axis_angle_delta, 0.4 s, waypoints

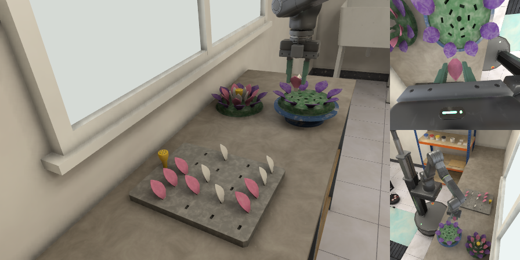R 491 -363 184, 0 10 -100, -100 -1 0, 35. Base. Camera 302 566 547, 46 -73 -50, -87 -49 -8

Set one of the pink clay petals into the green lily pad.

position: -3.3 -4.2 -4.2; rotation: 0.05 0.01 1.00 12.0; gripper: 2.9
base: 0.0 0.0 0.0
